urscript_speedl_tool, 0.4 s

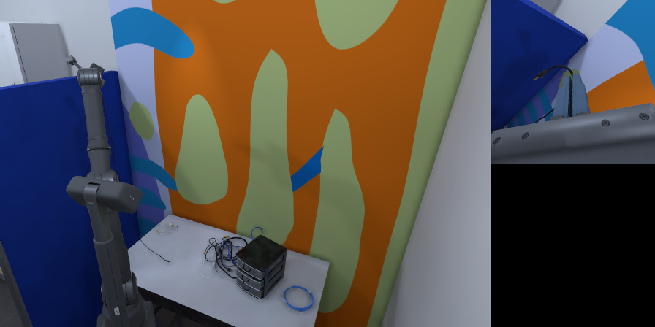R -646 240 1351, -37 15 92, 47 -82 32, 3. Camera 1227, 2 42 91, 100 -4 0

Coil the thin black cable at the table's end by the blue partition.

speedl(in_tool([-0.004, -0.148, -0.138, 0.62, -0.27, 0.22]), a=5)
rq_move(247)
